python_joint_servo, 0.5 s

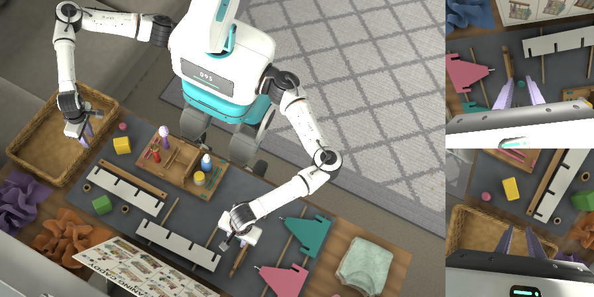R joints 121 56 -125 101 -75 79 112, 460 -319 128, 0 0 -100, 96 29 0, 34. L joints 99 53 -99 85 -84 88 -147, 517 330 115, 0 -1 -100, 2 -100 1, 35. Torso joints 289. Base. Camera 904 443 1583, -40 -20 -89, -49 87 3
right.servo_j([2.113, 0.971, -2.182, 1.766, -1.308, 1.374, 1.951])
right.gripper.move(0.034)
left.servo_j([1.723, 0.917, -1.732, 1.484, -1.465, 1.535, -2.565])
left.gripper.move(0.035)
torso.move(0.289)
base.move(0.000, 0.000, 0.000)

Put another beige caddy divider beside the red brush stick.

right.servo_j([2.112, 0.970, -2.182, 1.765, -1.308, 1.374, 1.951])
left.servo_j([1.678, 0.899, -1.735, 1.334, -1.485, 1.501, -2.705])
